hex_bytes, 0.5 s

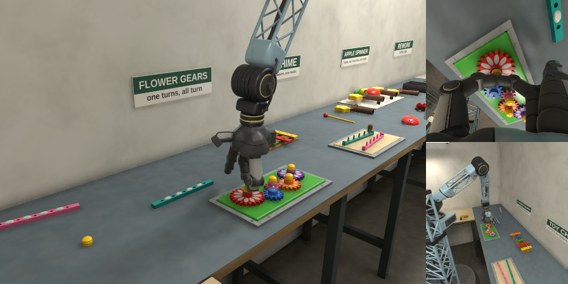R 93 428 856, -1 100 4, -20 -4 98, 0, tips 0 -11 154, 30 107 171, 0 6 156, -30 106 171. Base. Camera 478, 0 33 94, 100 0 0

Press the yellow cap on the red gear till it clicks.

94B7BD6457998AE806C7480068586F8008A577E800A0A8B08008F474B800800800
